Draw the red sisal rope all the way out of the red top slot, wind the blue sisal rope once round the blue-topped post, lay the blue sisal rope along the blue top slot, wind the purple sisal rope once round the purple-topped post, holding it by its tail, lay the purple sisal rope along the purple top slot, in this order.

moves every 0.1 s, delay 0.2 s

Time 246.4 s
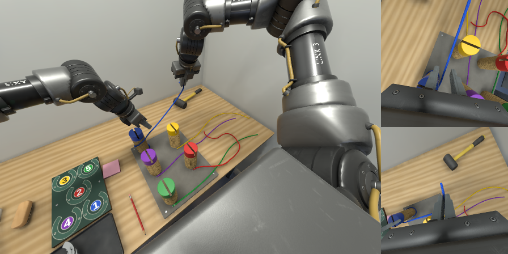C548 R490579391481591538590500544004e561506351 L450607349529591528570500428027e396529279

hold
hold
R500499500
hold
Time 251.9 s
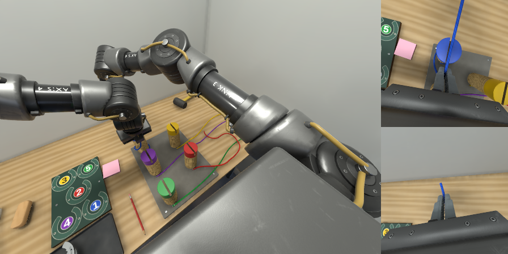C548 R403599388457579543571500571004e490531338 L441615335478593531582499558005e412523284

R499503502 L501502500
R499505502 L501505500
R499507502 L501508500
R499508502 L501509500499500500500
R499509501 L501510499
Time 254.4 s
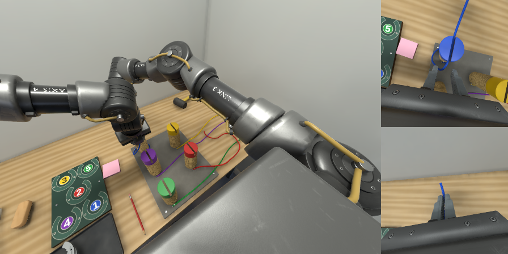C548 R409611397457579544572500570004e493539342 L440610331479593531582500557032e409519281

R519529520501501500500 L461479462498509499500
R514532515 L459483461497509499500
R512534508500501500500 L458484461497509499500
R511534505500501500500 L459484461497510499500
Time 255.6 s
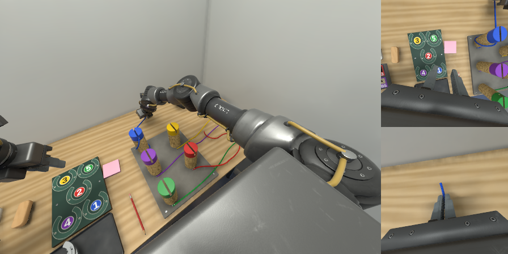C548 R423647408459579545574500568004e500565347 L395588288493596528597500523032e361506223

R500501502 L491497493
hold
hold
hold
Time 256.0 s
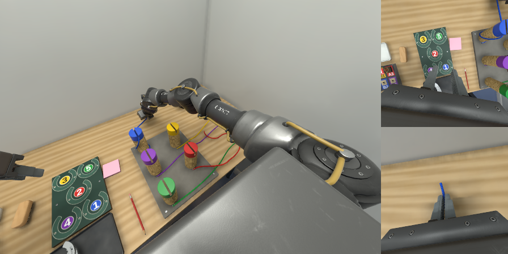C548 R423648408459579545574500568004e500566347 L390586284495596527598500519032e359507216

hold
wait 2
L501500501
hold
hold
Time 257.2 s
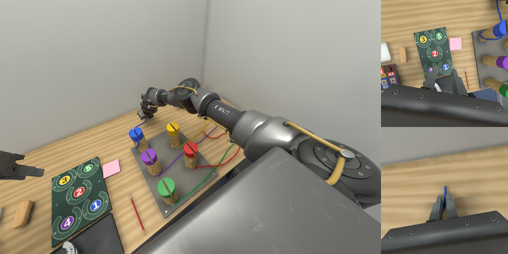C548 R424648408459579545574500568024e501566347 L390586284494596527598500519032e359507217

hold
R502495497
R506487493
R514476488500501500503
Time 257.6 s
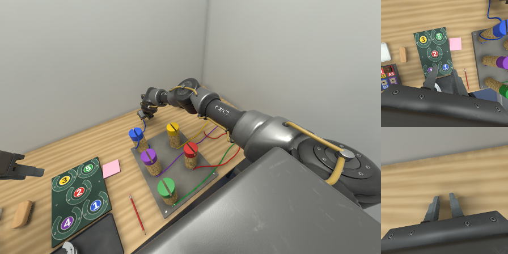C548 R424648407459579545574500568024e501566347 L390586284494596527598500519032e359507217

R524467483500503500500
R536468484499507500500
R548476489497511500500
R556485495496515500500
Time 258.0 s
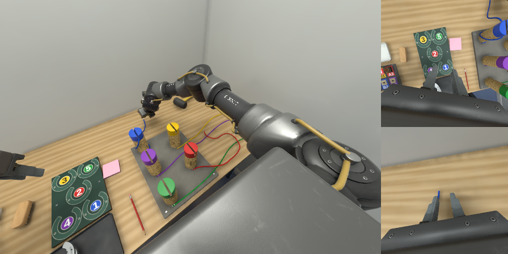C548 R432637402461579547577500564027e514554355 L390586284495596527598500519032e359507217

R560492500496518500500e539485513
R561496501496519500500
R562497502496520499500
R562497501496520499500
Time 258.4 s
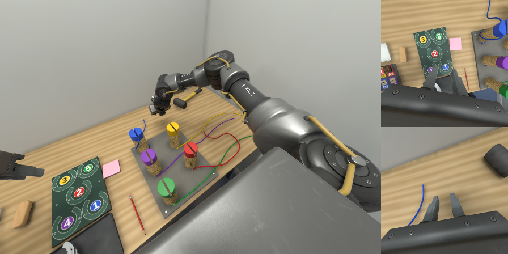C548 R458632400472582551590504543027e530548360 L390586284495596527598500519032e359507217

R561496502497520500500
R561497502497519500500
R562497501496519500500e534491502
R563497501496520499500e533491500
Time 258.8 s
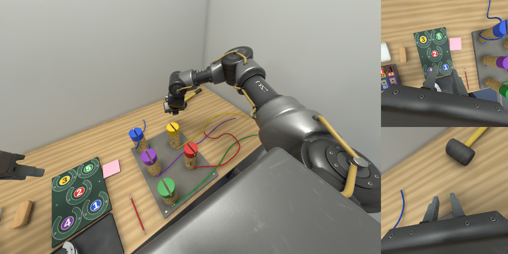C548 R481631401486584553598506518027e545546363 L390586284495596527598500519032e359507217

R561496500496520500500
R561497500496520500503
R561497500496520500500
R562497500496520499500
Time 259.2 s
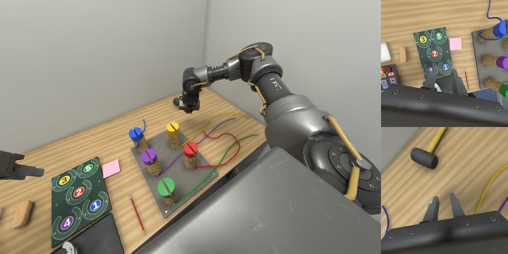C548 R503629401497586551600506494027e559543362 L390586284495596527598500519032e359507217

R562497500496520499500e533493494
R561496500497519499500e534490492
R561496500497519500500e534493491
R560496499496519500500e534496490
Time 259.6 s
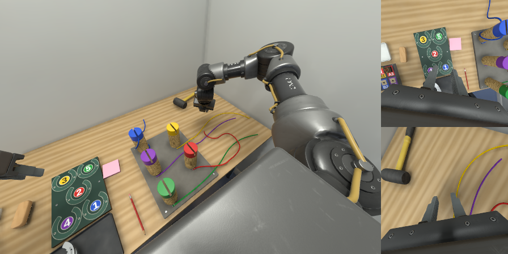C548 R527628400511588546595505468030e573541360 L390586284495596527598500519032e359507217

R560497499496520500500e531492489
R557499500497519500500e528494489
R553505500497519500500e523501491
R544513502496519500500
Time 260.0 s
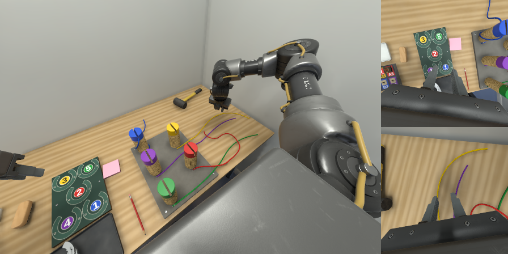C548 R550627400521590538583504444030e586538355 L390586284494596527598500519032e359507217

R533522504496519500500
R521526505497516499500
R512523505498512499500
R505515504499507500500
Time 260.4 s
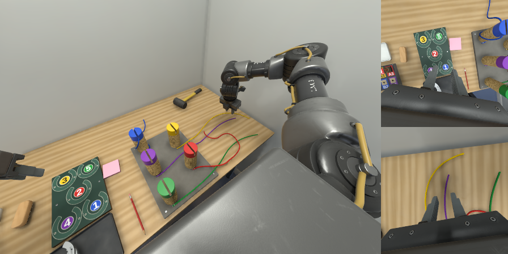C548 R565636401530592526565500424030e589543354 L390586284494596527598500519032e359507217

R502507501
R501502500
hold
hold
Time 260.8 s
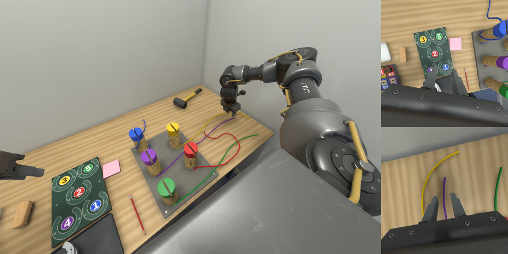C548 R566638402531592524561500421030e587545356 L390586284494596527598500519032e359507217

hold
hold
R503509502500501500497
R506519505500501500494
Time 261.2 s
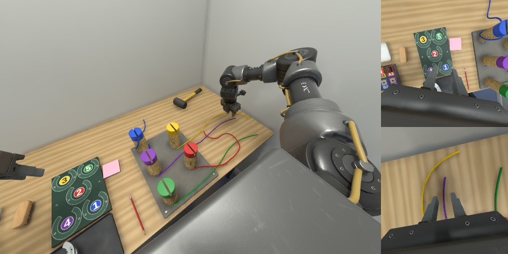C548 R566639402531592524562500421030e587545355 L390586284494596527598500519032e359507217

R509529509
R510532511
R509528508
R506519505e499515500
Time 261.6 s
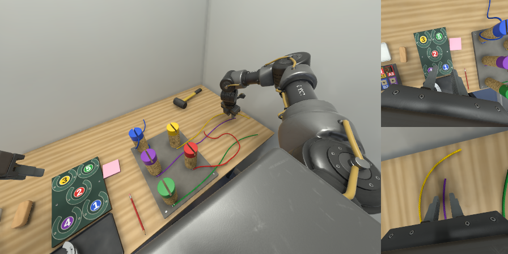C548 R569648405531592523561499420024e585550356 L390586284494596527598500519032e359507217

R503511503
R502506501
R501503501
hold
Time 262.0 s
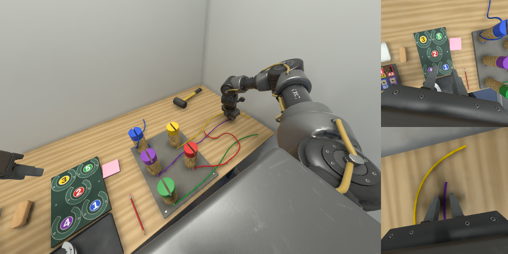C548 R571653407531592523561500421024e585554357 L390585284494596527598500519032e359506216

hold
R500500500500500500476
hold
hold
hold
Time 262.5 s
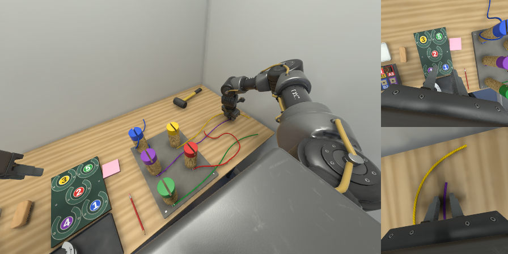C548 R571654407531592523561500421025e585554357 L390585284494596527598500519032e359506216

hold
hold
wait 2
R497489497
R494477494
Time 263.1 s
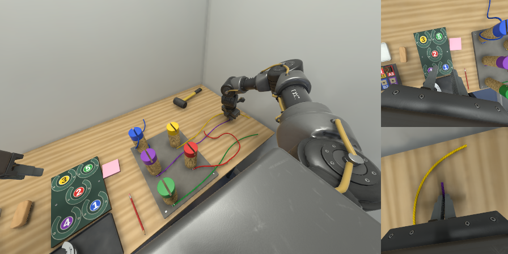C548 R571654407531592523561500421004e585554357 L390585284494596527598500519032e359506216

R489462490500496500500
R486453485500492500500
R484447481499489500500
R484447479499487500500e515470491
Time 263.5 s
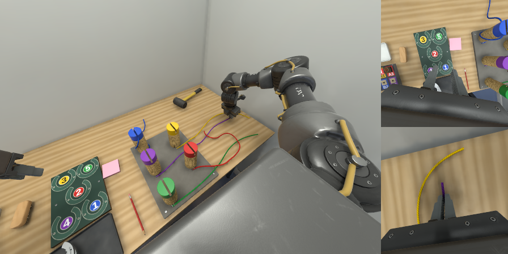C548 R568643404530592525564500423004e589547355 L390585284494596527598500519032e359506216

R484448479499485500500e510462491
R484447478498485500500e507458490
R483447477498485500500e505460489
R482447477498485500500e504462488
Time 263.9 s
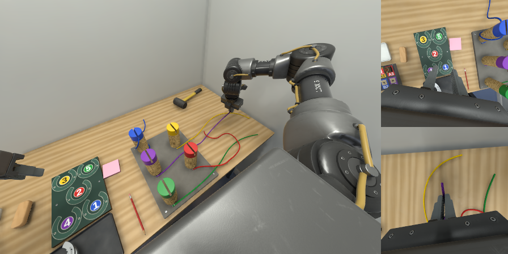C548 R561621395523592530578500438004e594535351 L390586284494596527598500519032e359507217

R479448478498484500500e501460487
R477449478498484500500e497460487
R473451479499483500500e494461487 L500500500
R470452479499482500500e491459485
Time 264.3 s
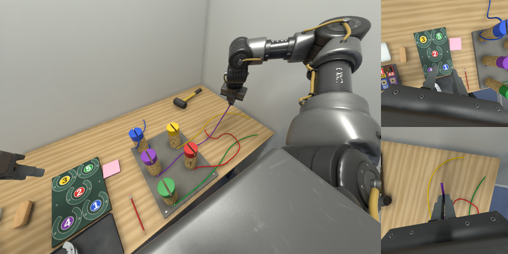C548 R554602388517593532589500454004e595519346 L390586284494596527598500519032e359507217

R466454480499481500500e487459485
R463454480498480500500e485462485
R461457481498480500500
R459460481499479500500
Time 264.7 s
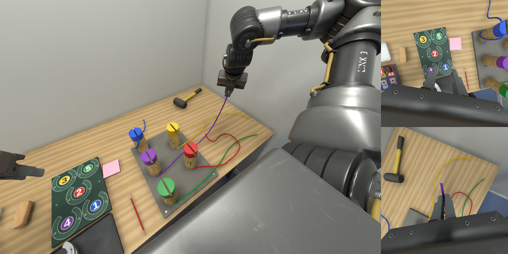C548 R540581379508593535598499480004e591504340 L390586284494596527598500519032e359507217

R457462482499479500500
R456463483499479500500
R456464483499480500500e478475489
R455465482500480501500e478476488
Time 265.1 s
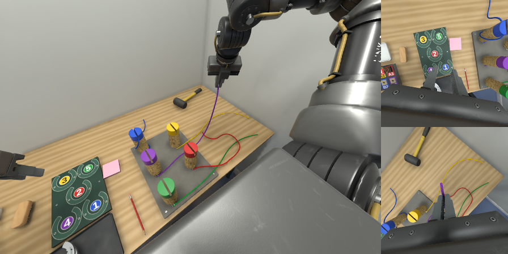C548 R525568372499594535600499505004e583493336 L390586284494596527598500519032e359507217

R454466482500480501500e477478489
R452466482500480501500e475480490
R451469482500480501500e472482490
R449472481501481501500e471484491
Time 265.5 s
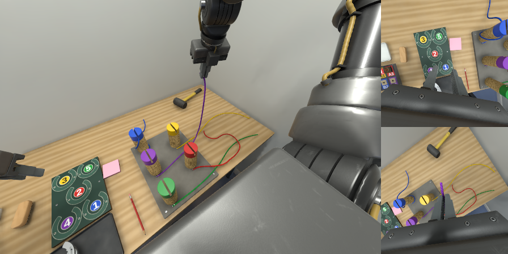C548 R505552365488594533593499536004e574484332 L390586284494596527598500519032e359507217

R447475481502482502500e469486491
R446477480502483502500e467487492
R446481481502484503500e466489492
R444484481503485503500
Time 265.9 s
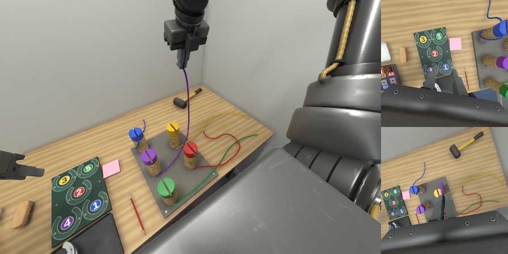C548 R484542357479593530582500558004e561478328 L390586284494596527598500519032e359507217

R443487481503486503500
R443489480503487503500
R444491478503487504500
R445495476503487504500
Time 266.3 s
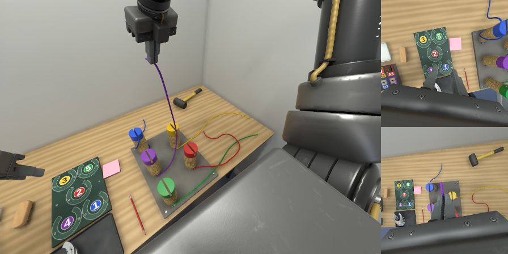C548 R464537351471591529570500571004e545475325 L390586284494596527598500519032e359507217

R446500472502487503500
R449505469501487502500
R454509463500487501500
R460512457500487501500
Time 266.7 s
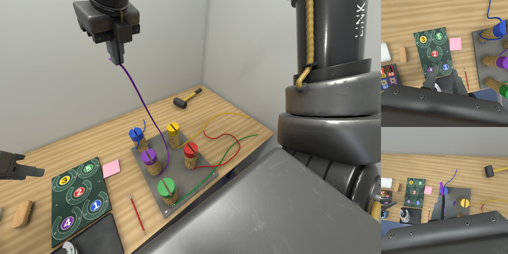C548 R440536339462589525555500584004e530476322 L390586284494596527598500519032e359507217

R470516451500487500500
R480518446499487498500
R493519444498488497500
R503519443498488495500
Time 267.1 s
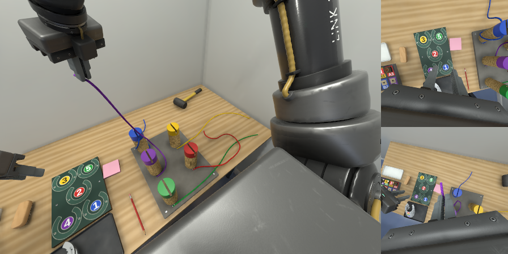C548 R428541323459589519541499591004e518478318 L390586284494596527598500519032e359507217

R516520446498489494500e496497492
R526520450498491493500e501496494
R538520456498492493500e508496499
R545519465498494493500e513497504
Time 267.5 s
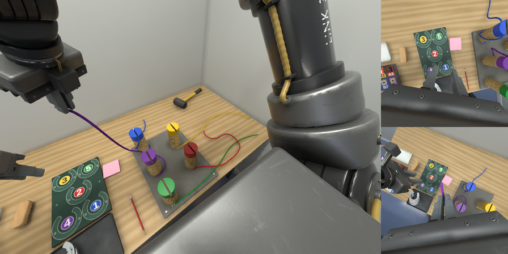C548 R431550299463592510525499597005e516477315 L390586284495596527598500519032e359507217

R553518477497497493500e519497509
R556518488497500492500 L502500501
R558518501498504493500 L512501505501504500500
R557518512498508494500 L524503509501508500500
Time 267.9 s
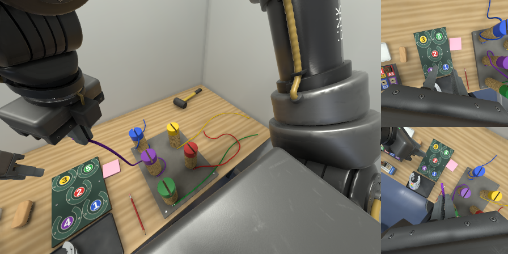C548 R448556289470595506520500598005e522476318 L390586284495596527598500519032e359507217

R554516524498512495500 L537504515502513499500
R551515533499515495500e539507521 L548505520502516499500
R544514542499518497500e540509520 L555506522502518499500e518495539
R538513547500520498500e539512520 L557506522503519499500e521495542
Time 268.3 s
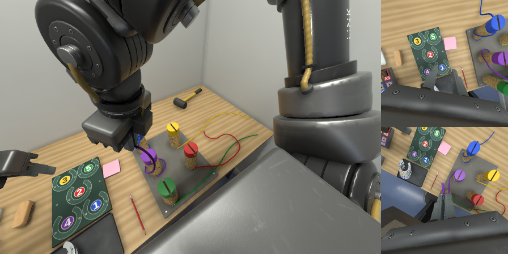C548 R472564295479597507533500594005e536478327 L403588289500595530600499504032e362506226

R533513550500520499500e536515522 L557505522503519499500e522498542
R530513551500520499500e534516520 L557506521503520499500e523501542
R528512553501520500500 L556506521503520499500e525503542
R528512553502520501500 L556506521503519498500e527505540
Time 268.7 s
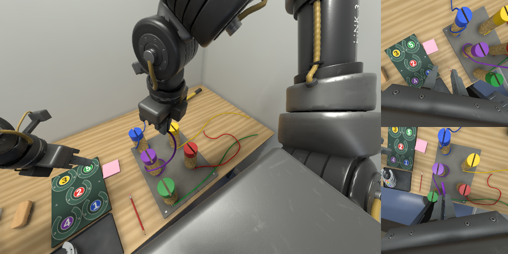C548 R484568312482598511554501584005e551483335 L423590296507595532598499481032e371505243

R529513553502519501500 L557506522503519498500e529508540
R529513552502519501500 L557508522503519499497e531509539
R529513552503519501500e531514506 L555512522503519499500e532513538
R529512552503518501500e529512503 L552516523503518499500e531517537
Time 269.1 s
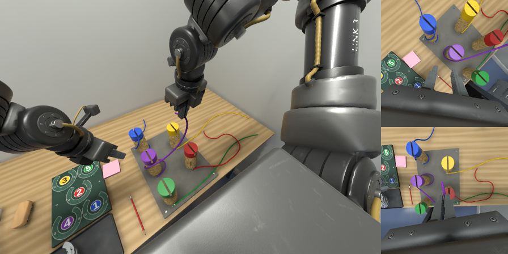C548 R495573332485597516575500567005e564492341 L446592305517593532590498456032e383507259

R526510548503516501500e526513504 L545522523503516499500e527523534
R524509543503514501500e522516505 L537528522502514499500e524527530
R519507534503511501500 L526527519502511499500
R514504525502508501500 L516520514502507499500
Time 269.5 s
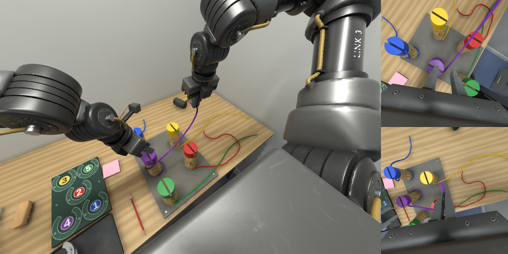C548 R506578352488597522588500547005e575498343 L465600314525592530576500435029e395515273

R508501514 L508511507501504499500
R503500505501502500500
R500499501
L499500500
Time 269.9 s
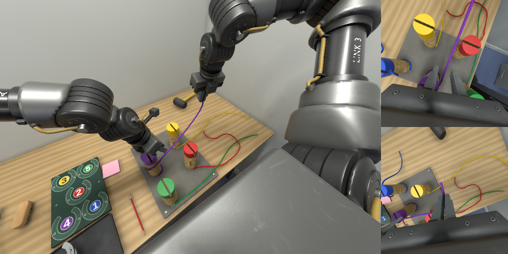C548 R512580360489596525592500539005e579501343 L472607319529591528570500429029e398521277

hold
hold
hold
hold
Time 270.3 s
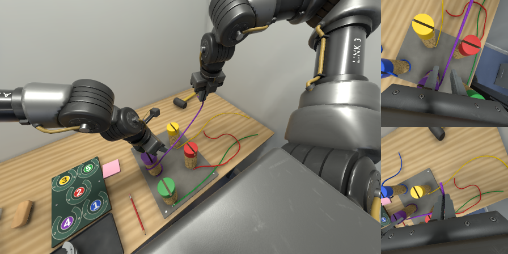C548 R512580361489596526592500538005e579500343 L472607319529591528570500429029e398521277

hold
hold
L501501500500500500496
L504507500
L507515500500500500496
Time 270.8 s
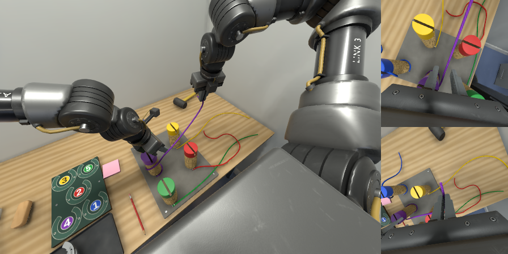C548 R512580361489596526592500538005e579500343 L472607319529591528570500429027e398521277

L509522502500500500496
L510524504500500500497
L508520504
L505514503
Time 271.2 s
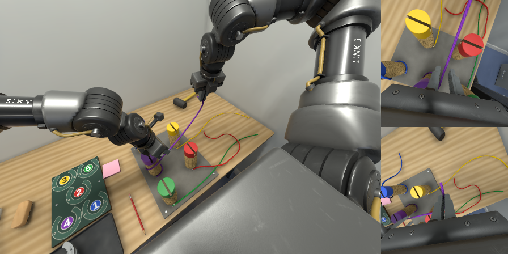C548 R512580361489596526592500538005e579500343 L475614320529591528570500429020e401527281

L502507502
hold
hold
L500500500500500500496
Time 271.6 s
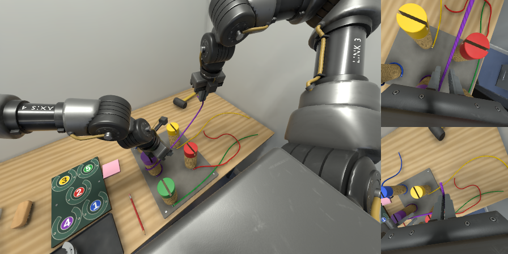C548 R512580361489596526592500538005e579500343 L477618321529591528570500429020e403530282

hold
hold
L499500499500500500496
hold
L500500500501500500497
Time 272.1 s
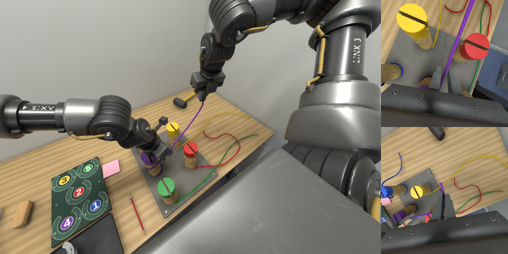C548 R512580361489596526592500538005e579500343 L477618321529591528570500429012e403530282

hold
L500500500500500500497
hold
hold
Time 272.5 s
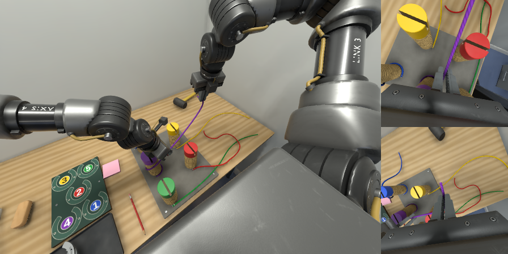C548 R512580361489596526592500538005e579500343 L477618321529591529570500429005e403530282

hold
hold
R496500503501499500500 L500498497500496500500
R491500506501497501500 L500496495500492500500
R483502510502496501500 L499495492500488500500
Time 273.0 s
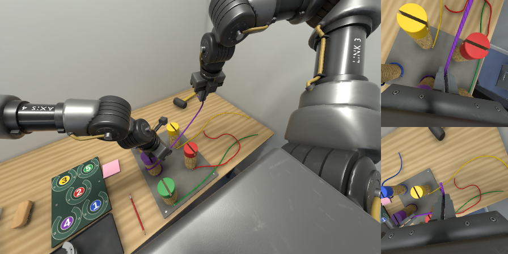C548 R511580361489596526592500539005e578500344 L476618320529591529571500430005e403530282

R477503512502495501500 L498495491499484500500
R472504514502495502500 L497495490499482501500
R469504513503494502500 L497495490499481501500
R466505511503494502500e474500506 L497495490500481500500e516485502
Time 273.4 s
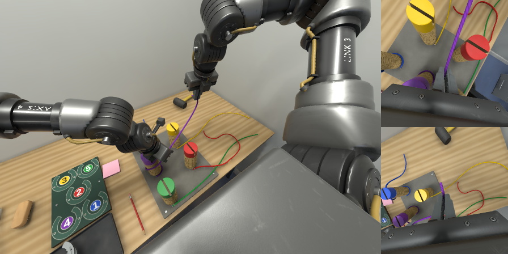C548 R503581366486595527590500544005e572501346 L476616317522592534584499446005e406527283

R464505510503494502500e471499505 L496496490500481500500
R461506507503494502500 L494496490500481500500
R459507505503494502500 L495496490499481500500
R457507503503494502500 L494496491499480500500
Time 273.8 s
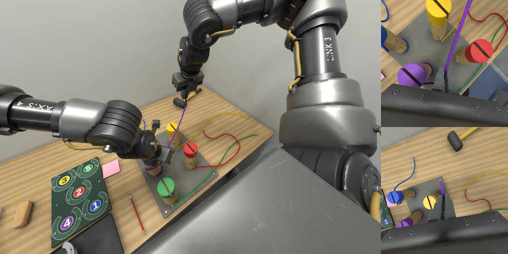C548 R489583370482594529586501552005e560502349 L474614313513592538595499469005e411521283

R456507502502494503500 L494497491499480500500
R456507499502495503500 L494497492499481501500
R455508496503494503500 L494497492499481501500
R453508494503494502500e460504497 L493498492499481500500
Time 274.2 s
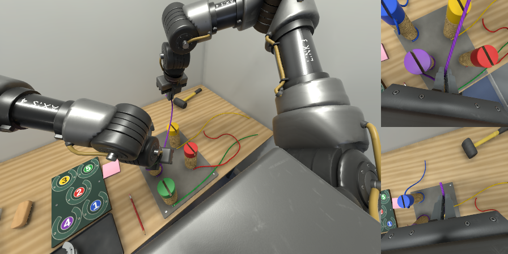C548 R472586371477592530581501558005e546504350 L472613310503592539600499496005e418517284

R453509492503494502500e459504495 L493498492500481500500
R452509489503494502500 L492498493500480500500
R452510486503494502500 L493498494499480500500
R453510484503495502500 L493500494499481500500
